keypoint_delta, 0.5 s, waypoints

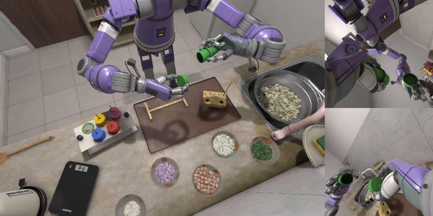R 62 530 367, 81 26 53, 56 -5 -83, 42, tips 15 18 124, 24 75 125, 6 75 125, -10 43 55. L 150 457 436, -89 1 -46, 46 -3 -89, 33, tips 15 -22 124, 24 -70 125, 7 -70 125, -10 -43 56. Base. Camera 855, -2 90 44, 100 2 0

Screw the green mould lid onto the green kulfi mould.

R484459516526433482503447504t503532491i498483496m500484495r500500500 L489502494492510515508482485t502471491i498517495m499515495r500501501 B500500500
